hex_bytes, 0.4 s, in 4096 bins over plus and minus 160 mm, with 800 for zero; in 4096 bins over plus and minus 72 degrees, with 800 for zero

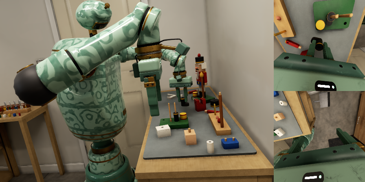R 26 164 525, 0 100 0, -16 0 -99, 110. L 196 332 1060, 1 100 0, -88 1 47, 25. Base. Camera 1255, -4 23 97, 99 15 0

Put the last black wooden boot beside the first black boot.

80080080080080080000091388E70E80080347BDDF800800800
